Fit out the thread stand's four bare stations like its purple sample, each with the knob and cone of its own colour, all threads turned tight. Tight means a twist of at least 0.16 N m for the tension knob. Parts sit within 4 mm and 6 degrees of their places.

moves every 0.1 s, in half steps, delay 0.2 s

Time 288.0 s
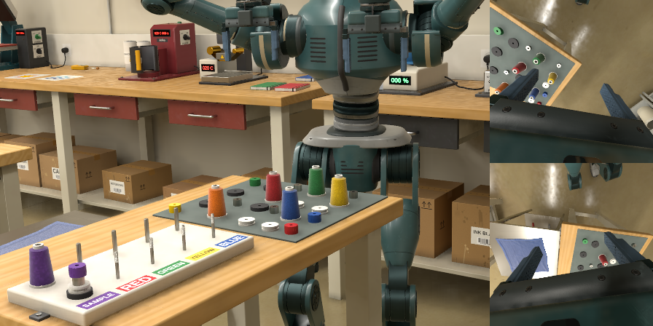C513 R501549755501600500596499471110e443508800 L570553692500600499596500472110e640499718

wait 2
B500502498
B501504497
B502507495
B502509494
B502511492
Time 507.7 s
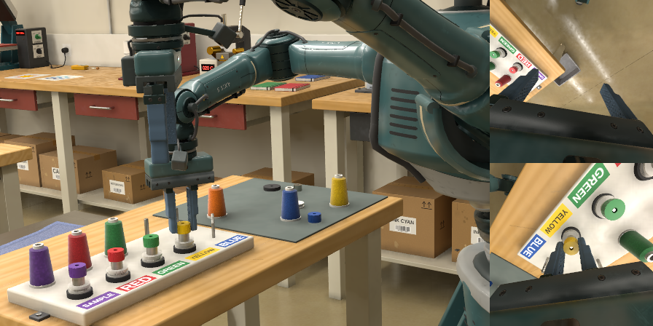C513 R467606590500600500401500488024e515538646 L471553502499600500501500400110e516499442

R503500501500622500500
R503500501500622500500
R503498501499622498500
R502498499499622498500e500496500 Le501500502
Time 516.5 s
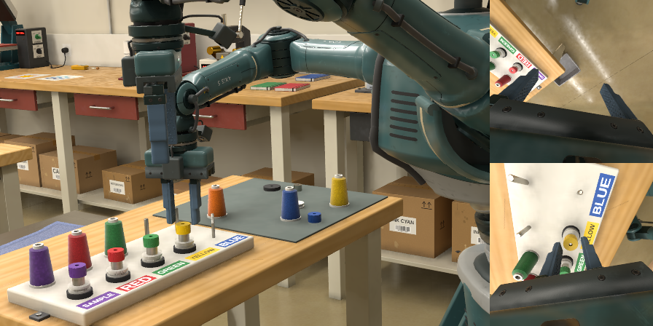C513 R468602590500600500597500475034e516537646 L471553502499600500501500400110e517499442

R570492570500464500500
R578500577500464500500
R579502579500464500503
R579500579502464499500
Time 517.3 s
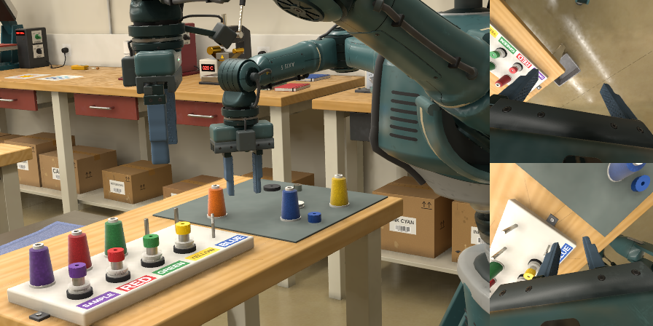C513 R497598618500600500597500525040e550538667 L471553502499600500501500400110e517499442

R577500578501464497500
R579502579502462499500e628526489
R579502579500462500500
R578500577500464500500
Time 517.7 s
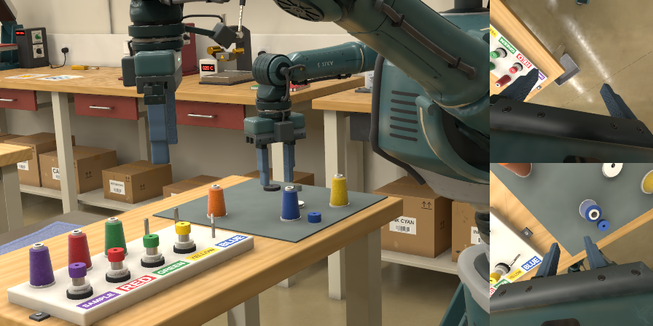C513 R513598635500600499587500549043e576541670 L471553502499600500501500400110e517499442

R578500580502464499500
R578500580502462499500e600514457
R577502578502462499500e585514454
R571504572500464500500e569510456
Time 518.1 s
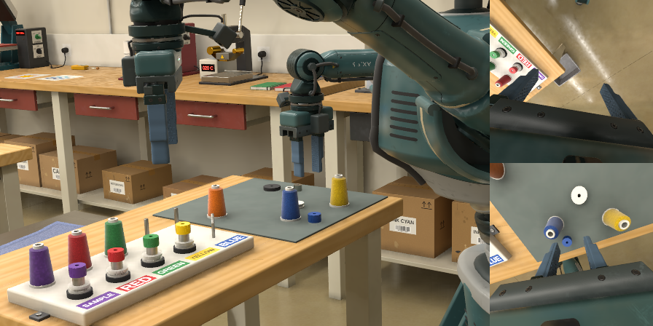C513 R530598651500600499571501570043e601546664 L471553502499600500501500400110e517499442

R562506561500464500500e556504462
R541514541502472499500e532502476
R519522521502480499500
R504516507
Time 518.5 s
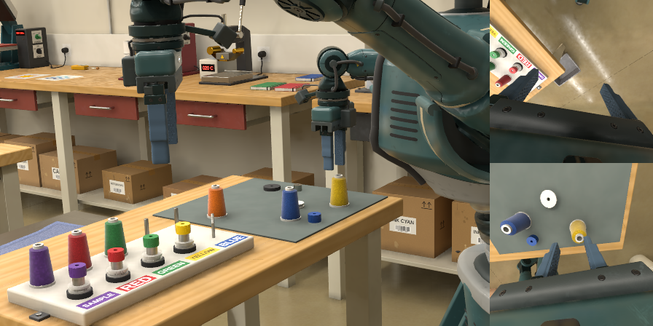C513 R544599665500600499551501586043e617548655 L471553502499600500501500400110e517499442

R501506502500496500500
hold
hold
R500512500
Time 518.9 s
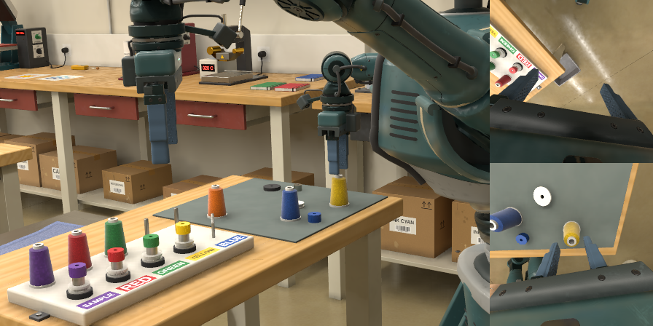C513 R545602666500600499545501589043e619548653 L471553502499600500501500400110e517499442

R500526500
R501536502
R500536500
R500530500e500506500
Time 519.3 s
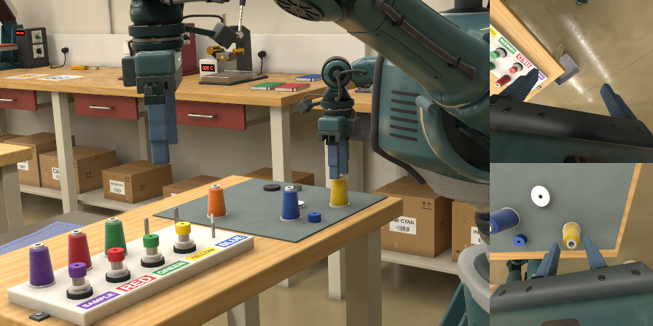C513 R546606666500600499546501589043e619548653 L471553502499600500501500400110e517499442

R498522501e500508500
R498512501
R500506500
hold
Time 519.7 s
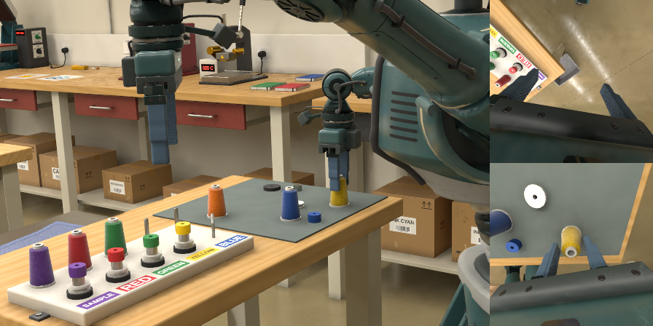C513 R546611667500600499546501589043e619549653 L471553502499600500501500400110e517499442

hold
R500500500500500500492
hold
R500500500500500500492
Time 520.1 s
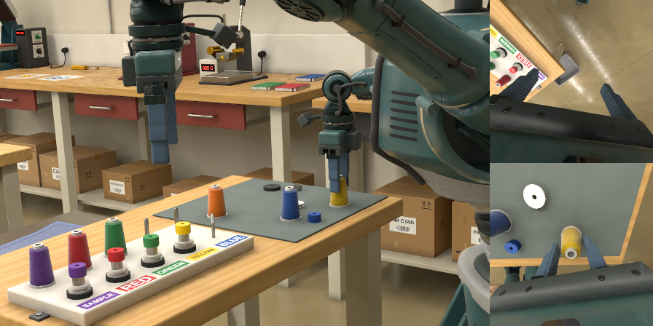C513 R546612666500600499546501589043e619549653 L471553502499600500501500400110e517499442

R500500500500500500492
hold
R500500500500500500492
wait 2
R500484500
R499462498500498500500
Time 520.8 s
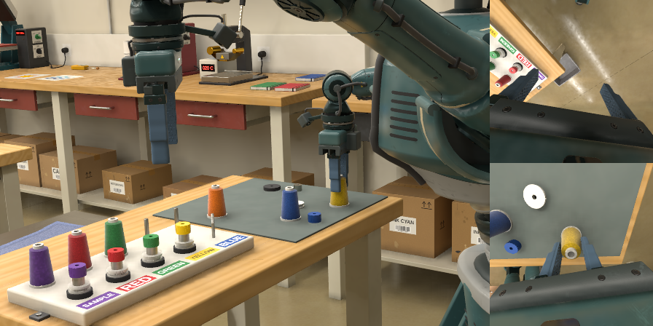C513 R546612666500600499546501589034e619549653 L471553502499600500501500400110e517499442

R491432493500492500500e498492504
R480412486500484500500e482498513
R459416473500474500500
R438434458500470500500
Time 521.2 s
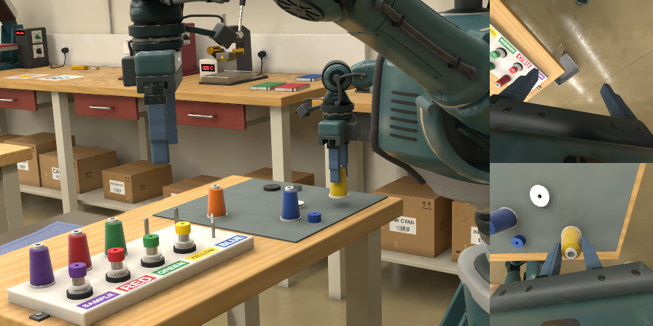C513 R545604666500600499544501590034e619548653 L471553502499600500501500400110e517499442

R419462446499466498500
R411486441499466498500
R408498439500466500500e396488544
R408500439501466502500e390488535
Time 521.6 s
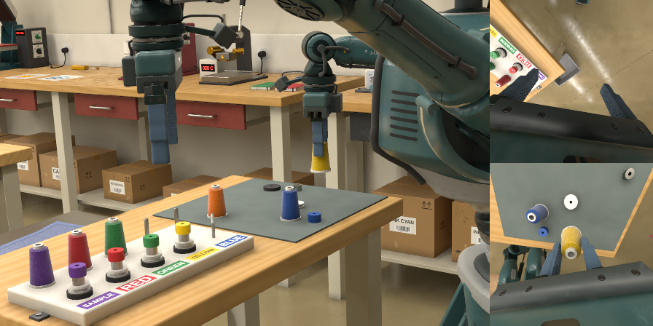C513 R533590658500600499524501597034e607546661 L471553502499600500501500400110e517499442

R408500439499464503500e387486525
R408500439498464501500
R408500439498466501500
R409500438500466500500
